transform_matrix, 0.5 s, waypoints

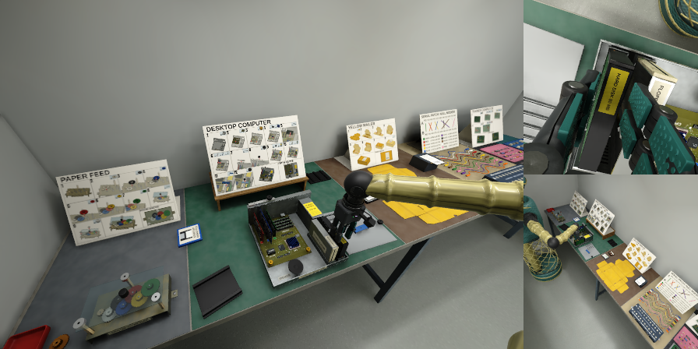R 547 -390 131, 0 1 -100, -18 98 1, 33. Base. Head -10 35. Camera 137 -16 728, 81 -14 -57, -17 -98 0
matrix: -0.984 -0.177 0.005 0.547 -0.177 0.984 0.007 -0.390 -0.006 0.006 -1.000 0.131; gripper: 0.033
base: 0.000 0.000 0.000
head: -0.174 0.612

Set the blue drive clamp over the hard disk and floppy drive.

matrix: -0.984 -0.177 0.004 0.547 -0.177 0.984 0.008 -0.391 -0.006 0.007 -1.000 0.153
head: -0.172 0.611
